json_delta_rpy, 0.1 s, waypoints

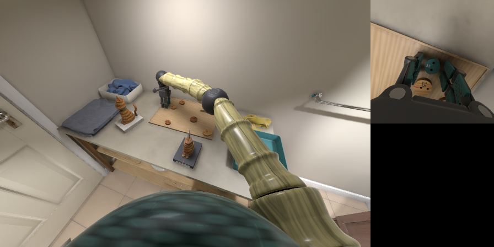R 935 221 29, 1 0 -100, 98 -20 1, 50. Base. Head 4 46. Camera 130 6 656, 69 5 -72, 7 -100 0

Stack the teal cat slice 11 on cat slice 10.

{"arm": {"position": {"x": 0.5, "y": -0.3, "z": 0.5}, "rotation": {"roll": -0.1, "pitch": 0.2, "yaw": -0.2}, "grip": 0.00}, "head": {"pan": -0.4, "tilt": -0.2}}
